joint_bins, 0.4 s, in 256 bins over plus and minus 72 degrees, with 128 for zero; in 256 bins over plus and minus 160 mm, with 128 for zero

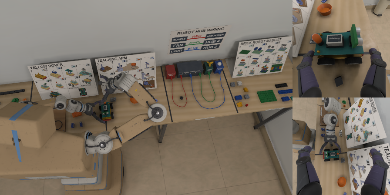R joints 118 68 -94 118 -59 33 156, 368 -222 334, 15 67 -73, 98 -1 19, 126, tips 0 -86 139, 0 85 140. L joints 59 -4 -91 72 -32 -13 151, 344 -185 45, 8 -73 -68, -99 -11 1, 126, tips 0 82 142, 0 -81 143. Torso joints 527. Base. Camera -205 -472 1437, 42 -2 -91, -3 -100 1

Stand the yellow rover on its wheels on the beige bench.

128 128 128 128 128 128 128 255 128 128 128 128 128 128 134 130 144 143 108 119 138 255 128 126 129 128 130 129 128 128 128 128
